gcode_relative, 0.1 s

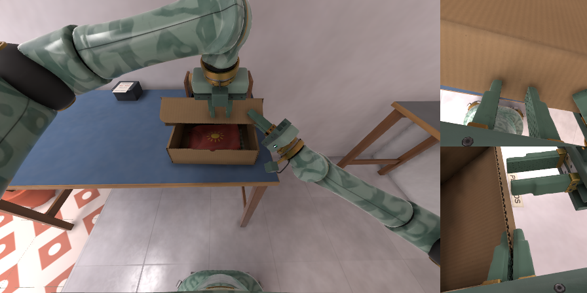R 522 -90 1035, 62 71 32, -46 0 89, 2. L 510 0 1052, 30 -1 -95, -1 -100 0, 30. Base. Head 0 49. Camera 178 0 1290, 66 0 -75, 0 -100 0

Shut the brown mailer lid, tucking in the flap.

T1 G91 G1 X0.0 Y0.0 Z0.0 A0.0 B0.0 C0.0 S0.0
T2 G91 G1 X1.7 Y0.0 Z-1.6
